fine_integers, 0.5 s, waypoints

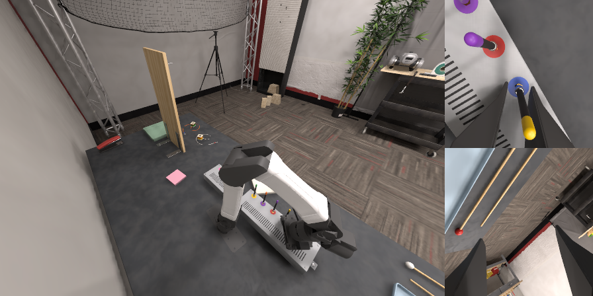R 363 -298 176, 74 4 -67, 37 81 46, 75. L 247 164 63, 18 27 -94, 83 -56 0, 24. Camera -112 70 656, 44 63 -64, 82 -57 0
36334,-29831,17610,7058,22260,3686,7500,24690,16363,6252,-26053,-13829,-4397,2386

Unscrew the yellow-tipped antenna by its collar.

36337,-29851,17614,7077,22249,3678,7500,24545,16465,6297,-29973,-4958,-4801,1304
